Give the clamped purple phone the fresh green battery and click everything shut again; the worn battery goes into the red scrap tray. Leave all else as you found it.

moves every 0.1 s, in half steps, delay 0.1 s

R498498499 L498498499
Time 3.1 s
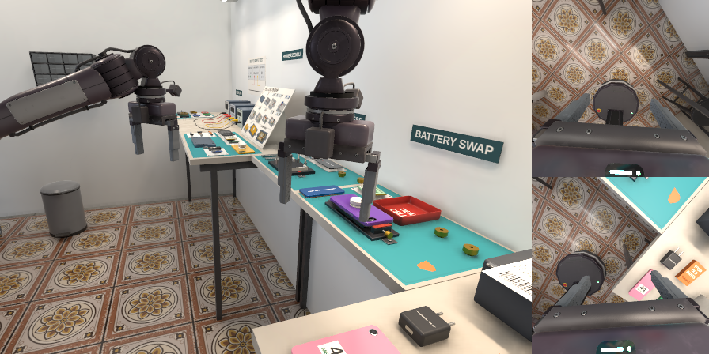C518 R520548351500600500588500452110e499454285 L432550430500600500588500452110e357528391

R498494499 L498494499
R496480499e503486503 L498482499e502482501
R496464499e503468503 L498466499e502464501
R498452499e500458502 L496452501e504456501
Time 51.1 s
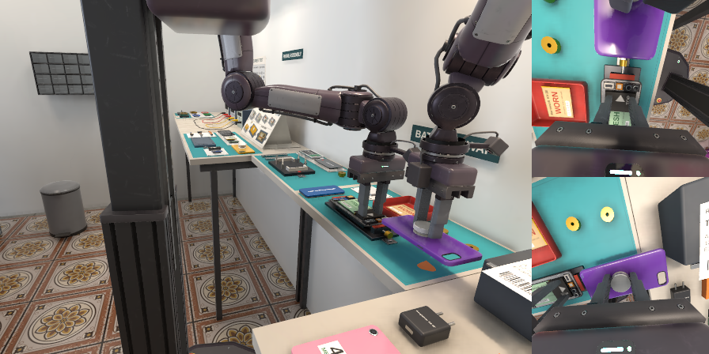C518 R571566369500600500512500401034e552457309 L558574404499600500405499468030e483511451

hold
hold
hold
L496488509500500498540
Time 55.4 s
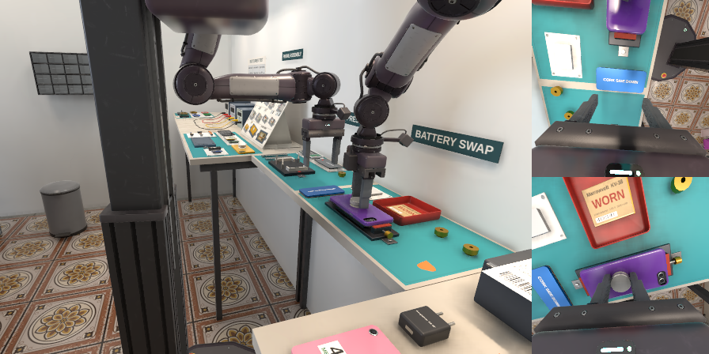C518 R555573415501600500512500401034e555470349 L538562460500600500405500468080e453507444

hold
hold
R495520495
R497510497
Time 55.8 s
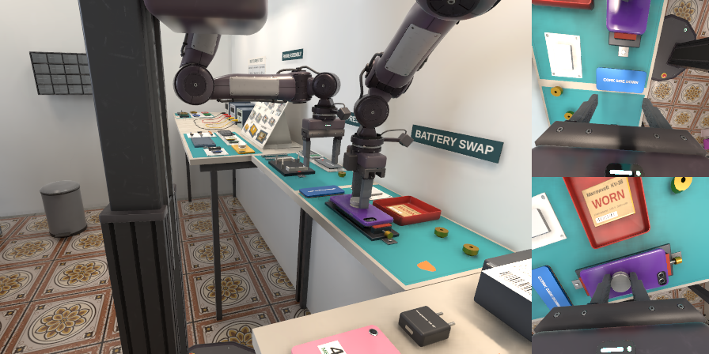C518 R555573415501600501512501401034e555470349 L539562460500600500405500468080e454507444

R498502499
R498498499e503492503
R498496499
hold
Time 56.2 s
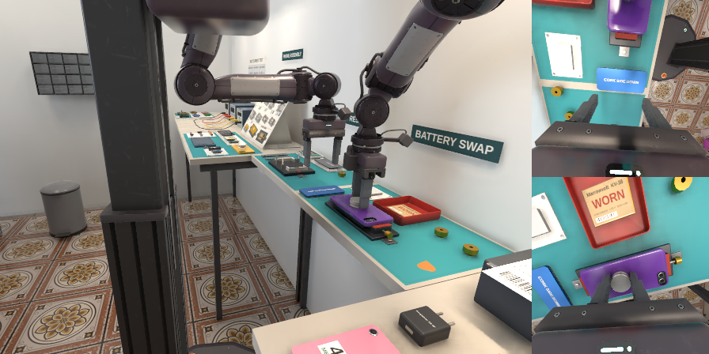C518 R555573415500600501512501401034e555470349 L539562460500600500405500468080e453507444

hold
R498496499500500500536
hold
hold
hold
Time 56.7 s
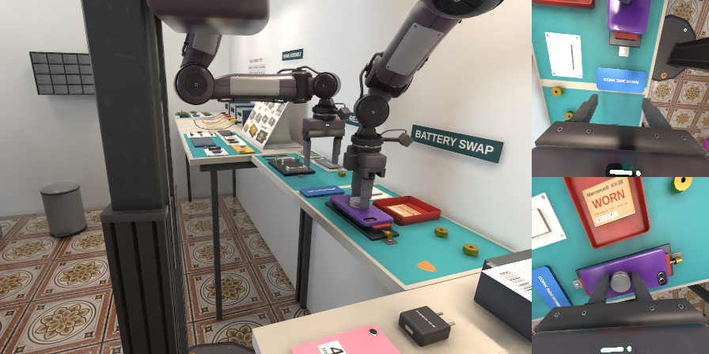C518 R555573415500600501512501401047e556469349 L539562460500600500405500468080e453507444

hold
hold
R500494498
R498484499
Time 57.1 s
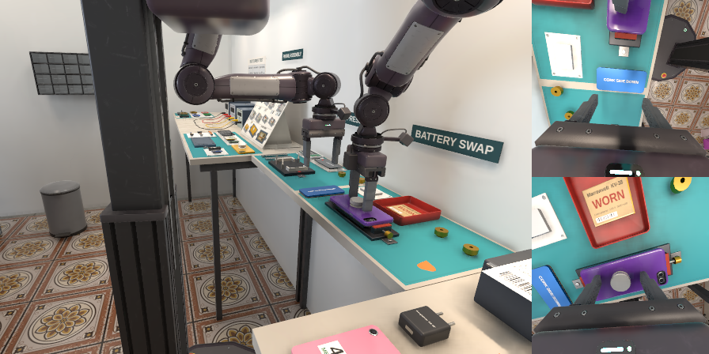C518 R555572415500600501512501401070e556469349 L539562460500600500405500468080e453507444

R493468498500500500540
R484450494
R471436490
R458432487e505490478
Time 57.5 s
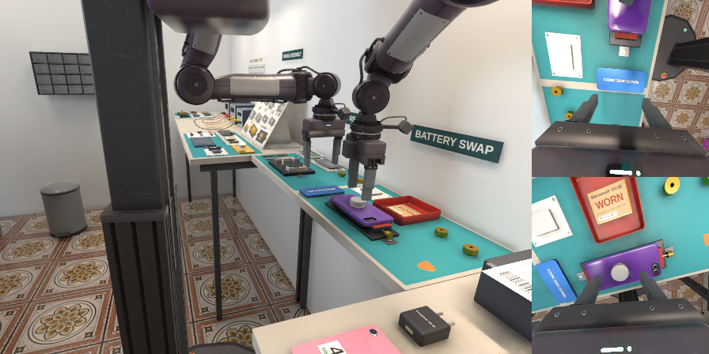C518 R554566415500600501512501401070e557467347 L539562460500600500405500468080e453507444

R458444487e490524474
R473462490e476548479
R486480495e479540489
R495494497
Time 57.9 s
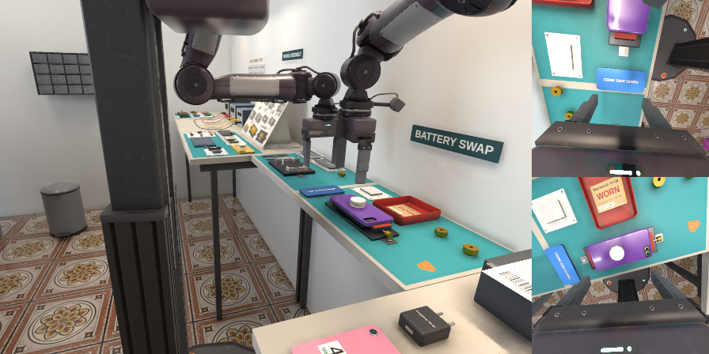C518 R546553412500600501512501401110e555470341 L539562460500600500405500468080e453507444

hold
hold
hold
R498498499
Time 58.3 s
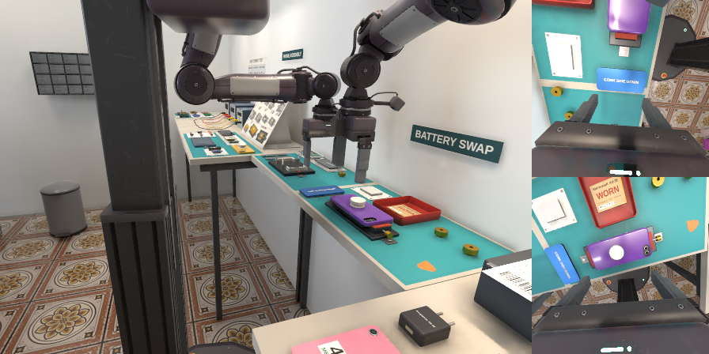C518 R546553412500600501512501401110e554472341 L539562460500600500405500468080e453507444

hold
hold
hold
hold
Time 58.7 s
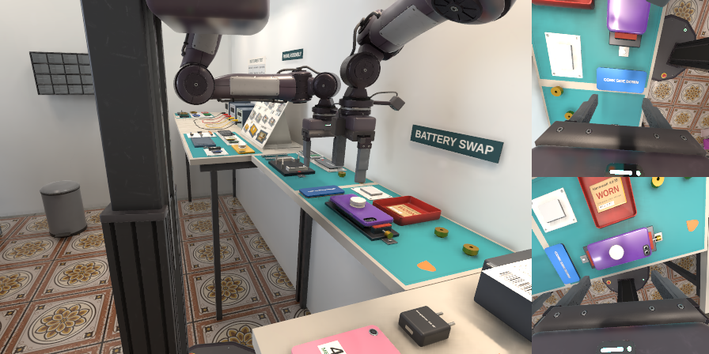C518 R546553412500600501512501401110e554472341 L539562460500600500405500468080e453507444

hold
hold
hold
hold
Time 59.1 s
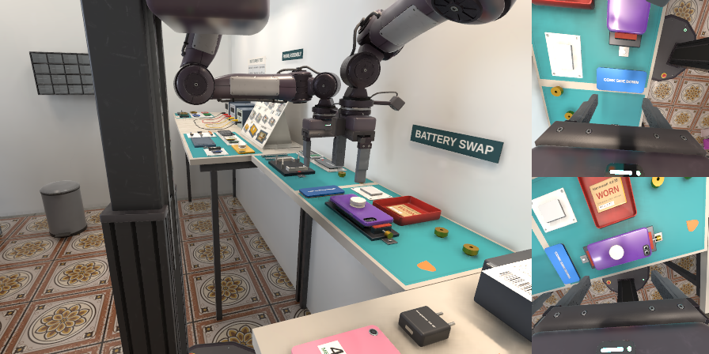C518 R546553412500600501512501401110e554472341 L539562460500600500405500468080e453507444

done
